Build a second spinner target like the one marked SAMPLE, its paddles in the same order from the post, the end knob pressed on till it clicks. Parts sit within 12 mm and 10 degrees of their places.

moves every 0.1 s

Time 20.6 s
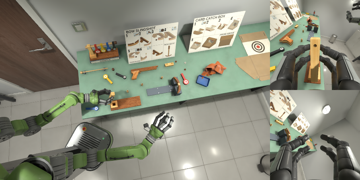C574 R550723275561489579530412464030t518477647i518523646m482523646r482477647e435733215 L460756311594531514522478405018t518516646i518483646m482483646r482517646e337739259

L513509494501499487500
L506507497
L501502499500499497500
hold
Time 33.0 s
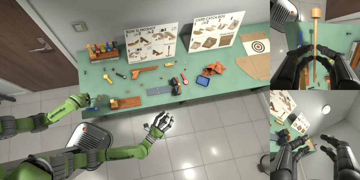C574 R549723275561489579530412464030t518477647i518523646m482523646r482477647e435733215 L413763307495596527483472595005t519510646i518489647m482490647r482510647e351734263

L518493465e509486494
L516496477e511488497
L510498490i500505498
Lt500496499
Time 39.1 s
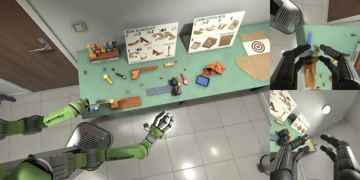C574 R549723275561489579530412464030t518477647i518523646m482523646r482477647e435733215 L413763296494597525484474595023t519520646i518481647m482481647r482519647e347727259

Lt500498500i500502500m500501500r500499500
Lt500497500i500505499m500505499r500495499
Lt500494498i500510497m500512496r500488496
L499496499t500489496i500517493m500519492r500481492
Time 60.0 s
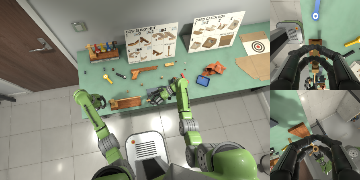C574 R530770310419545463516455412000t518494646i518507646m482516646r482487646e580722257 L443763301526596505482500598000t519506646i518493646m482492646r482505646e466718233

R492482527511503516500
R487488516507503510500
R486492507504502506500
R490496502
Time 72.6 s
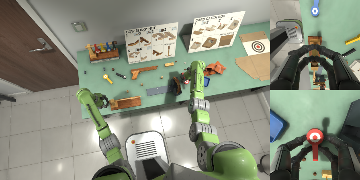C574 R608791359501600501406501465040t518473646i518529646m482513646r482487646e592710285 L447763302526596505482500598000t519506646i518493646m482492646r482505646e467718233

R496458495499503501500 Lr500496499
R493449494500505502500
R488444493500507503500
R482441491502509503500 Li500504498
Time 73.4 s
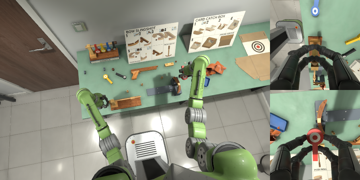C574 R592754355495599514401497485040t518473646i518529646m482513646r482487646e586709271 L447763302526596505482500598000t519506646i518493646m482492646r482504646e467718233

R443500491519511504500
R442517486521508503500
R443525483522505502500
R447532476521502501500
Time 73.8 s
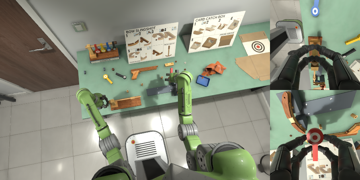C574 R569758351495591541400496497040t518473646i518529646m482513646r482487646e578723251 L447763302527596505482500598000t519506646i518493646m482492646r482504646e467718233

R450533471521500501500i500475492m500476488r500524488
R452531465520499501500
R454529460518497501500
R457525455517496501500
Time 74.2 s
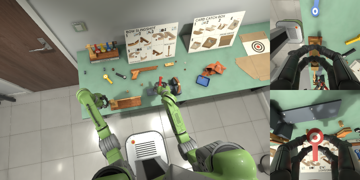C574 R549770338494577564400496495040t518473646i518529646m482513646r482487646e579731226 L447763302527596505482500598000t519506646i518493646m482492646r482504646e467718233

R459521451516495501500
R461516448514494501500 Lr500497498
R462513447512494501500 Li500503499
R465509451510494501500
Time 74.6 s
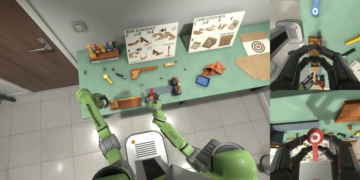C574 R531776316488561578401498487040t518473646i518529646m482513646r482487646e591732212 L447763302527596505482500598000t519506646i518493646m482492646r482505646e467718233

R467506459508495501500
R472503470505496500500
R477501481503498500500
R487501491
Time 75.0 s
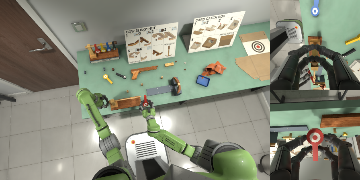C574 R520777305485556582402499483040t518473646i518529646m482513646r482487646e596733215 L447763302527596505482500598000t519506646i518493646m482492646r482505646e467718234

hold
R500500498
R501499498500499500500
hold
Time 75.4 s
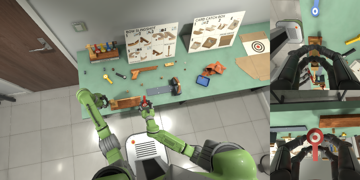C574 R520777305484556582402499482040t518473646i518529646m482513646r482487646e596733216 L447763302527596505482500598000t519506646i518493646m482492646r482505646e467718233

hold
R500500500
hold
R499499500
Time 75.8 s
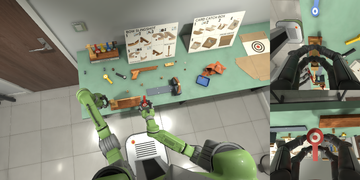C574 R520777305484556582402499482040t518473646i518529646m482513646r482487646e596733216 L447763302527596505482500598000t519506646i518493646m482492646r482505646e467718233

R497497501
R495495502 L501499499
R494495502
R494496501
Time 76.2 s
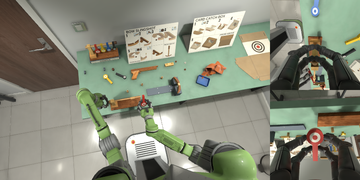C574 R518776306484556582402498482040t518473646i518529646m482513646r482487646e594733217 L447763302527596505482500598000t519506646i518493646m482492646r482505646e467718233

R494497501
R493498499
R492498498
R490499497m500477489r500523489
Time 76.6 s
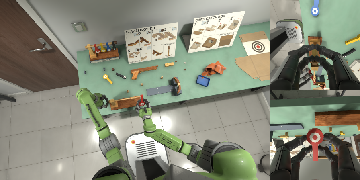C574 R514775306484556582402499482040t518473646i518529646m482513646r482487646e592733218 L447763302527596505482500598000t519506646i518493646m482492646r482505646e467718233

R488499497
R487499497
R488499497
R491499497
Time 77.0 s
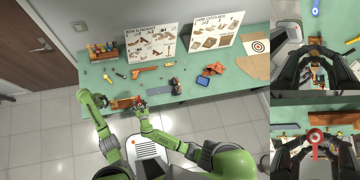C574 R509775305484556582402499482040t518473646i518529646m482513646r482487646e589734221 L447763302527596505482500598000t519506646i518493646m482492646r482505646e467718233

R496499498
R499499499
hold
Lr500496499
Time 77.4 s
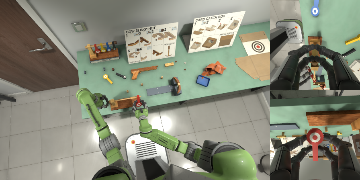C574 R508775305484556582402499482040t518473646i518529646m482513646r482487646e588734221 L447763302527596505482500598000t519506646i518493646m482492646r482505646e467718233

hold
hold
R502500499 L500500500
hold
L501499500
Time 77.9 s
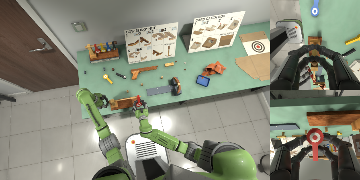C574 R509775305484556582402499482040t518473646i518529646m482513646r482487646e588734221 L446763302527596505482500598000t519506646i518493646m482492646r482504646e467718234

hold
L501499499
Rt500513496i500480494m500483492r500518492 Li500504498
Rt500505499i500493499m500494498r500506498
Rt500499500i500501500m500501500r500499500
Rt500499500i500501500m500501500r500499500 Li500504499
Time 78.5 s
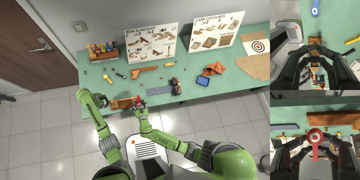C574 R509775305484556582402499482042t518472646i518529646m482514646r482486646e588734221 L447763302527596505482500598000t519506646i518493646m482492646r482504646e467718234

Rt500498500i500501500m500501500r500499500
Rt500498500i500502500m500502500r500498500
Rt500494500i500505500m500507500r500493500
Rt500490500i500510500m500517500r500482500 Lr500497498
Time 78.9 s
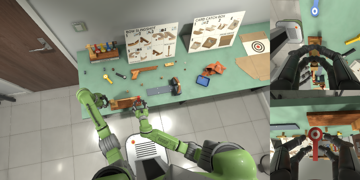C574 R509775305484556582402499482051t518467646i518534646m482519647r482481647e588734221 L447763302527596505482500598000t519506646i518493646m482492646r482504646e467718234

Rt500493500i500508500m500519500r500481500
Rt500497501i500503501m500514500
Rt500502501i500499501
Rt500503500i500497500
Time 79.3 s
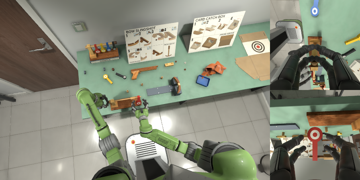C574 R509775305484556582402499482060t518463647i518538647m482535647r482464647e588734221 L447763302527596505482500598000t519506646i518493646m482492646r482505646e467718234

hold
hold
Ri500499500 Li500503498
hold
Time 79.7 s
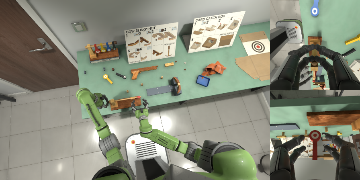C574 R509775305484556582402499482056t518464646i518536646m482536647r482464647e588734221 L447763302527596505482500598000t519506646i518493646m482492646r482505646e467718234

hold
hold
R503491492500500501500t500505500i500495500m500495500r500505500
R504482485499501503500t500510500i500490500m500489500r500511500
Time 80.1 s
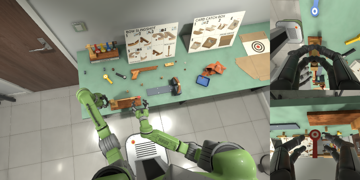C574 R509773303484556581402498482051t518467646i518534647m482534647r482466647e589734221 L446763303527596505482500598000t519506646i518493646m482492646r482505646e467718234

R505470484497503508500t500512500i500488500m500488500r500512500
R506462491495505515500t500502500i500495499m500496499r500505499
R506455503492508524500t500508498i500487497m500487497r500513497
R506454514488512531500t500502500i500497500m500498500r500503500
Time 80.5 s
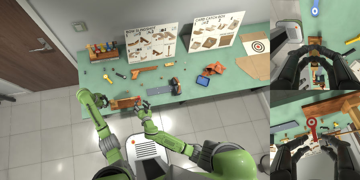C574 R511758301476558578404472492029t518477646i518522645m482521645r482479645e594731218 L447763302527596505482500598000t519506646i518493646m482492646r482505646e467718234

R505460523484515536500t500507498i500492498m500491498r500508498
R505468528480516538500t500499501i500502501m500503501r500497501 Li500504499
R505478531478517538500i500502501r500497501
R505485531476518538500
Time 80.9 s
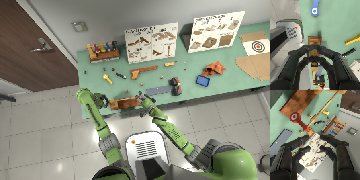C574 R512747313461563567434430527028t518477646i518522646m482522646r482478646e588730216 L447763303527596505482500598000t519506646i518493646m482492646r482505646e467718234

R505494531474518536500i500502501m500502501
R506501532472518534500
R505509533470518533500
R505516534468518531500 Lr500496499
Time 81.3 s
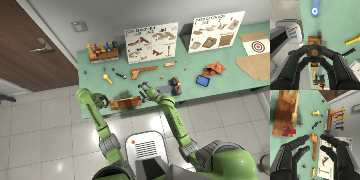C574 R514748326445565553482430569030t518477646i518523647m482523647r482477646e580729224 L447763302527596505482500598000t519506646i518493646m482492646r482505646e467718234

R504525534467518529500
R504532535466518527500
R503542533467517524500
R503549531469515521500
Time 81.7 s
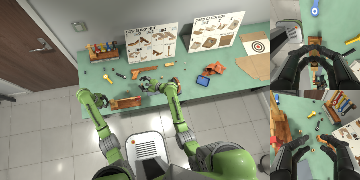C574 R514763340432564536522470593030t518477646i518523647m482523647r482477646e576728240 L447763303526596505482500598000t519506646i518493646m482492646r482504646e467718234

R502551525474512516500
R501549520480509512500
R500541511488506507500
R500531505494503503500
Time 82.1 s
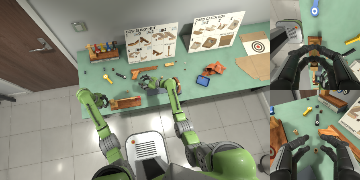C574 R515781348426561528535499594030t518477646i518523647m482523647r482477646e574727255 L447763303526596505482500598000t519506646i518493646m482492646r482504646e467718233

R500518500
hold
hold
hold
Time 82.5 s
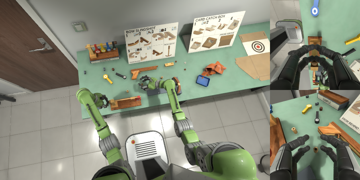C574 R515784348426561528535500594030t518477646i518523647m482523647r482477646e574728256 L447763302526596505482500598000t519506646i518493646m482492646r482504646e467718233

R500500499500500500500
hold
R501502500 Lr500497498
R501506500
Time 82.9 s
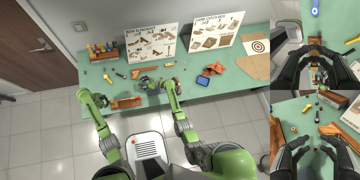C574 R514784348426561528535500594030t518477646i518523647m482523647r482477646e574728257 L447763303527596505482500598000t519506646i518493646m482492646r482504646e467718234

R501511500
R501514500
R501514500
R500512500
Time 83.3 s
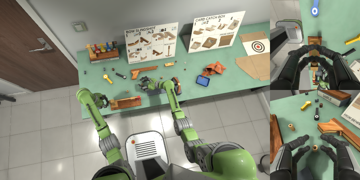C574 R515790349426561528535500594030t518477646i518523647m482523647r482477646e574728258 L447763302527596505482500598000t519506646i518493646m482492646r482505646e467718234

R500509498
hold
R501500498
hold
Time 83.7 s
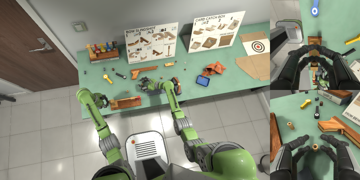C574 R515792349426561528535500594030t518477646i518523647m482523647r482477646e574728259 L447763302527596505482500598000t519506646i518493646m482492646r482505646e467718233

hold
Rt500504500i500495500m500495500r500505500
hold
Rt500504500i500495500m500495500r500505500
Rt500504500i500495500m500495500r500505500
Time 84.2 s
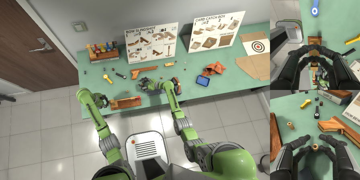C574 R515792349426561528535500594023t518481646i518519647m482519647r482481647e574728259 L447763302527596505482500598000t519506646i518493646m482492646r482505646e467718234

Rt500504500i500495500m500495500r500505500
Rt500504500i500495500m500495500r500505500
Rt500504500i500495500m500495500r500505500
Rt500504500i500495500m500499500r500501500
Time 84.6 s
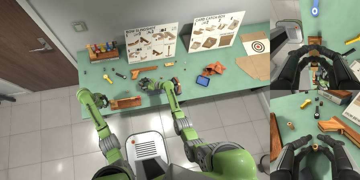C574 R515792349426561528535500594012t518485646i518514647m482515647r482485647e574728259 L447763302527596505482500598000t519506646i518493646m482492646r482505646e467718234

Rt500504500i500495500r500500499
Rt500504500i500495500r500500499
Rt500504500i500495500
Rt500504500i500495500
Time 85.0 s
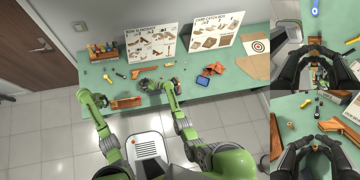C574 R515792349426561528535500594000t518491646i518507647m482515647r482485647e574728259 L447763302527596505482500598000t519506646i518493646m482492646r482505646e467718234

Rt500504500i500497500 Lr500496499
Rt500501499i500497498m500496498r500503499
Rt500506497i500490494m500488495r500510496
Rt500502498i500494497m500493497r500506498
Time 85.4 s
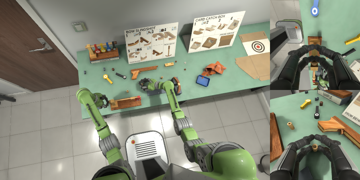C574 R515792349426561528535500594000t518492646i518505646m482513646r482485646e574728259 L447763302527596505482500598000t519506646i518493646m482492646r482504646e467718234

Rt500502499m500494498
hold
hold
R500490499
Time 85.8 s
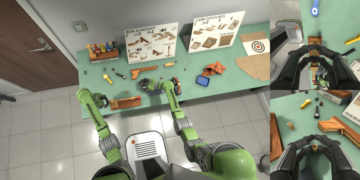C574 R515792349426561528535500594000t518492646i518505646m482513646r482485646e574728259 L447763302527596505482500598000t519506646i518493646m482492646r482504646e467718234

R500481499
R501474497503496498500
R501472494506490497500i500496498
R501472491512482496500t500502499
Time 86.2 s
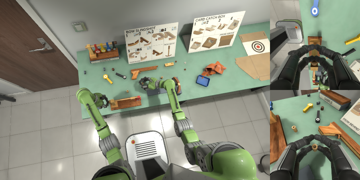C574 R515783347426562526530495595000t518492646i518505646m482513646r482485646e574727256 L447763302527596505482500598000t519506646i518493646m482492646r482504646e467718234

R501476488517475494500
R503481484522468493500
R504485481526463493500
R505489480528461495500
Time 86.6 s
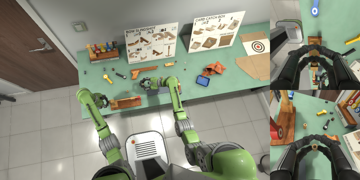C574 R515776342424563515495471596000t518492646i518505646m482513646r482485646e575727257 L447763302527596505482500598000t519506646i518493646m482492646r482504646e467718234

R506491481528461496500
R508493481528461498500
R509494482528461499500 Li500503499
R510495482529460500500
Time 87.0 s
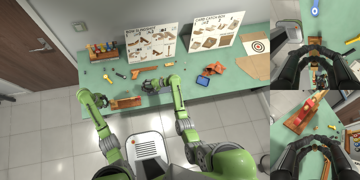C574 R518772333423564497445437555000t518492646i518505646m482513646r482485646e576727258 L447763302527596505482500598000t519506646i518493646m482492646r482504646e467718234

R511495483529461501500
R511496483529461503500 Lr500497498
R512497484528460504500
R512497484528460505500
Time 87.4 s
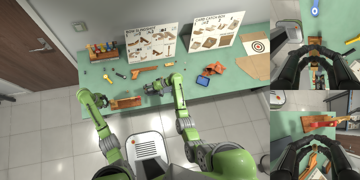C574 R523771326427566483435425491000t518492646i518505646m482513646r482485646e576726260 L447763302527596505482500598000t519506646i518493646m482492646r482505646e467718234

R512498485528461506500
R512498486528461508500
R512498487528460508500
R510499487527461509500i500497498
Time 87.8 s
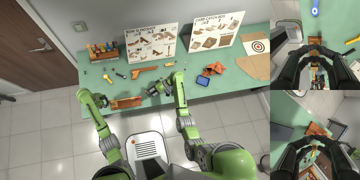C574 R528770321433568471464435433000t518492646i518505646m482513646r482485646e576726262 L447763302527596505482500598000t519506646i518493646m482492646r482505646e467718234

R506498488525462509500
R501498489522467509500
R495498490518473507500
R490499491511482505500
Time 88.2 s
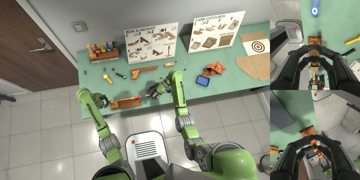C574 R529770316440571463509460409000t518492646i518505646m482513646r482485646e575726262 L447763303526596505482500598000t519506646i518493646m482492646r482505646e467718234

R487499494506490503500
R491499497503496501500i500496499 Li500504498
R497499498
R501499499500500500500
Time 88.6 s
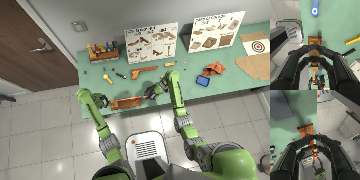C574 R525770315442572462518466408000t518492646i518505646m482513646r482485646e574726262 L447763302527596505482500598000t519506646i518493646m482492646r482505646e467718234

hold
R501499499
hold
R500499499 Li500503499
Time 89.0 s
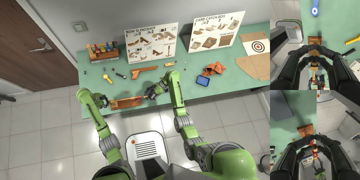C574 R525770315442572462518465408000t518492646i518505646m482513646r482485646e574726262 L447763302526596505482500598000t519506646i518493646m482492646r482505646e467718234

R498497499
R496495500
R494493500500501500500
R493493500
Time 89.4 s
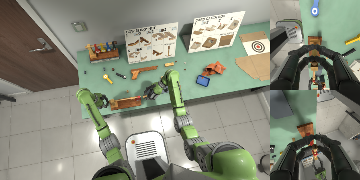C574 R524768315442572462518465408000t518492646i518505646m482513646r482485646e573726263 L447763302527596505482500598000t519506646i518493646m482492646r482505646e467718234

R493494499 Lr500496499
R494496499
R493497498
R492498498
